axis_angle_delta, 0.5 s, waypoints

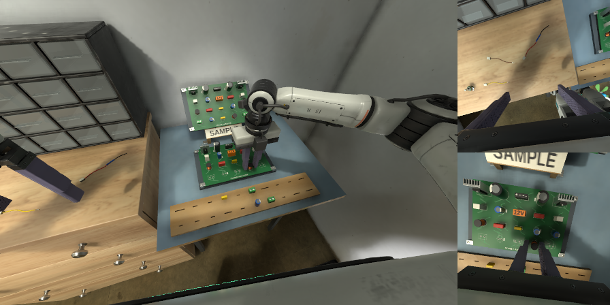R 457 -131 892, 0 0 -100, 13 -99 0, 27. L 330 350 1037, 0 0 -100, 0 -100 0, 128. Base. Head -8 49. Camera 147 -11 1329, 65 -9 -75, -14 -99 0

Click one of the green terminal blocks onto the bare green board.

right position: -1.0 0.0 2.1; rotation: -0.01 1.00 0.03 0.3
left position: 0.0 0.0 0.0
base: 0.0 0.0 0.0
